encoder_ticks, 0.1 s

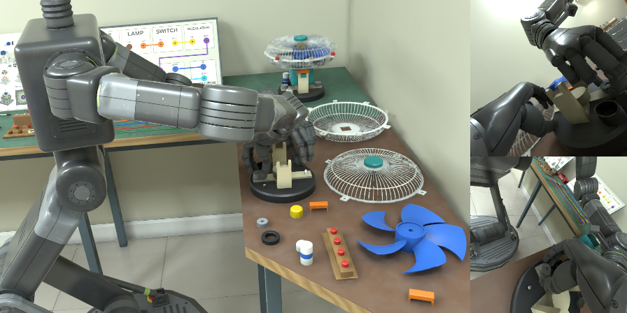R joints 89 41 -110 93 -53 55 101, 408 -122 49, -1 0 -100, -37 93 1, 28, tips 15 25 125, 24 68 126, 6 68 126, -10 41 62, -22 40 56. L joints 48 10 -53 62 110 -43 -75, 535 -111 51, 12 -61 -78, -15 77 -62, 29, tips 15 -25 125, 24 -69 125, 6 -69 126, -10 -40 66, -21 -39 60. Torso joints 313. Camera 110 -1194 688, 19 86 -47, 96 -26 -7
3065,2515,792,3105,1445,2670,3197,28,15,25,125,24,68,126,6,68,126,-10,41,62,-22,40,56,2596,2164,1449,2754,3298,1557,1196,29,15,-25,125,24,-69,125,6,-69,126,-10,-40,66,-21,-39,60,313

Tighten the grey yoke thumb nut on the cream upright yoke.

3049,2462,816,3031,1463,2799,3044,28,15,25,125,24,68,126,7,68,126,-10,41,64,-22,40,58,2591,2160,1452,2742,3300,1554,1180,45,12,-10,126,24,-69,126,6,-69,126,-10,-40,65,-21,-39,60,312
